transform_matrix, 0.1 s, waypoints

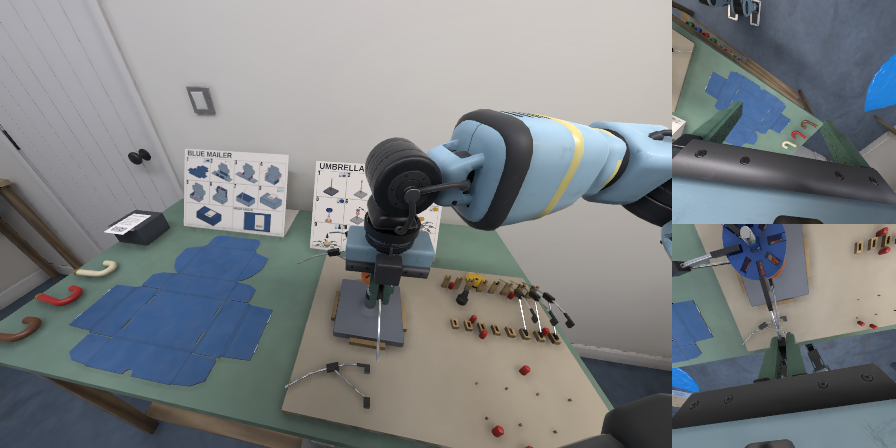R 398 -137 1045, -1 -1 -100, -35 -94 1, 8. L 370 468 1291, 0 0 -100, 0 100 0, 110. Base. Head -12 36. Camera 187 -17 1356, 79 -17 -59, -21 -98 0
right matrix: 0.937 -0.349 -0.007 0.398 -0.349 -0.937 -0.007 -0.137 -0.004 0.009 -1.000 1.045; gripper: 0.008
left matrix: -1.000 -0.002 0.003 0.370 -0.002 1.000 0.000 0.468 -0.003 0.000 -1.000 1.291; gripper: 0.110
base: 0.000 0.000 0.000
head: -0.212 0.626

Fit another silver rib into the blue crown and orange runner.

right matrix: 0.929 -0.371 -0.004 0.407 -0.371 -0.929 0.001 -0.138 -0.004 0.000 -1.000 1.044; gripper: 0.000
left matrix: -1.000 -0.002 0.001 0.369 -0.002 1.000 0.000 0.467 -0.001 0.000 -1.000 1.292
base: 0.000 0.000 0.001
head: -0.209 0.623
